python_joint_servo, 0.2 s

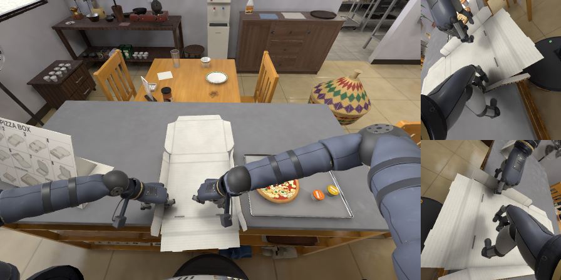R joints 76 26 -116 116 47 -43 31, 340 6 56, -3 -15 -99, 22 96 -16, 29, tips 17 16 107, 16 78 108, 6 43 74, -10 40 66, -21 39 60. L joints 41 65 -83 118 64 -41 -25, 338 209 17, -2 15 -99, -22 96 15, 29, tips 16 -17 107, 16 -77 107, 6 -44 74, -10 -40 66, -22 -39 59. Torso joints 832. Base. Camera 127 3 679, 64 2 -77, 4 -100 0
right.servo_j([1.325, 0.446, -2.029, 2.027, 0.825, -0.751, 0.540])
right.gripper.move(0.029)
right.move_thumb(0.017, 0.016, 0.107)
right.move_index(0.016, 0.078, 0.108)
right.move_middle(0.006, 0.043, 0.074)
right.move_ring(-0.010, 0.040, 0.066)
right.move_little(-0.021, 0.039, 0.060)
left.servo_j([0.712, 1.138, -1.445, 2.056, 1.125, -0.715, -0.445])
left.gripper.move(0.029)
left.move_thumb(0.016, -0.017, 0.107)
left.move_index(0.016, -0.077, 0.107)
left.move_middle(0.006, -0.044, 0.074)
left.move_ring(-0.010, -0.040, 0.066)
left.move_little(-0.022, -0.039, 0.059)
torso.move(0.832)
base.move(0.000, 0.000, 0.000)

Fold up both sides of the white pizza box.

right.servo_j([1.324, 0.445, -2.029, 2.025, 0.825, -0.751, 0.540])
right.move_index(0.016, 0.077, 0.108)
left.servo_j([0.723, 1.161, -1.450, 2.034, 1.199, -0.703, -0.544])
left.move_little(-0.021, -0.039, 0.059)
